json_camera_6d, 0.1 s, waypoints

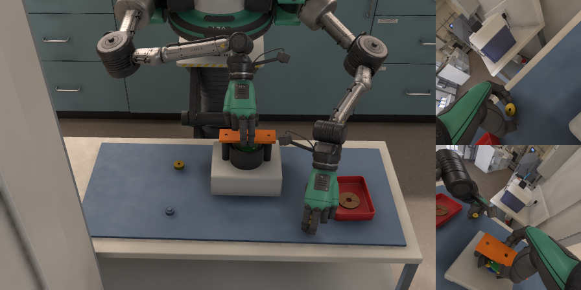R 73 -27 1269, 4 76 64, -5 64 -76, 39, tips 15 20 124, 24 74 125, 7 74 125, -10 42 56, -22 42 51. L 224 181 1241, 1 74 67, 22 -66 72, 38, tips 15 -21 124, 24 -74 125, 6 -73 125, -10 -41 66, -21 -39 59. Base. Camera 1808, -1 -75 -67
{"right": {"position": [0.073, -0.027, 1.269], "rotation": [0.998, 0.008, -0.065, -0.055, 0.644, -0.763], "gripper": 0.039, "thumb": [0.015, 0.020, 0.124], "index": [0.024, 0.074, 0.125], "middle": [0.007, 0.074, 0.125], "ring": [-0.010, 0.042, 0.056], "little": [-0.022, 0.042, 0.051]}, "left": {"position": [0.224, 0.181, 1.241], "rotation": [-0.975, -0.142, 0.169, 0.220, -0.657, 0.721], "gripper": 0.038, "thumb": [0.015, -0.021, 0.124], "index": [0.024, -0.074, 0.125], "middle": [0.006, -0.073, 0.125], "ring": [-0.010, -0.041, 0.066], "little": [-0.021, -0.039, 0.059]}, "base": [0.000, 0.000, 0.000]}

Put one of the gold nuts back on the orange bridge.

{"right": {"position": [0.073, -0.025, 1.271], "rotation": [0.998, 0.012, -0.061, -0.054, 0.644, -0.763], "gripper": 0.025, "thumb": [0.016, 0.033, 0.121], "index": [0.023, 0.065, 0.124], "middle": [0.006, 0.068, 0.123], "ring": [-0.010, 0.042, 0.056], "little": [-0.021, 0.040, 0.053]}, "left": {"position": [0.224, 0.181, 1.241], "rotation": [-0.974, -0.143, 0.177, 0.227, -0.653, 0.722], "gripper": 0.035, "thumb": [0.015, -0.021, 0.125], "index": [0.024, -0.073, 0.126], "middle": [0.006, -0.073, 0.125], "ring": [-0.010, -0.041, 0.067], "little": [-0.021, -0.038, 0.059]}, "base": [0.000, 0.000, 0.000]}
